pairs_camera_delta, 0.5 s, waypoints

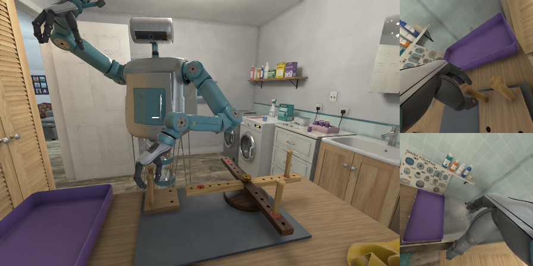R -449 -298 587, 0 97 25, -35 23 -91, 96, tips 15 -12 123, 21 106 124, 4 106 125. L -169 164 604, -1 97 25, 73 -17 66, 32, tips 15 -23 125, 24 -70 126, 7 -71 126. Base. Camera 431, 0 -97 -25

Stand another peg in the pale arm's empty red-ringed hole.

R: position x=+0 y=+0 z=+0 | L: position x=+0 y=+1 z=+0 rotation rx=-0.3 ry=-0.4 rz=-0.6 grip=-15 thumb thumb_x=+0 thumb_y=-9 thumb_z=+0 index index_x=+0 index_y=+8 index_z=+0 middle middle_x=+0 middle_y=+8 middle_z=+0 | base forward=+0 left=+0 turn_left=+0.0
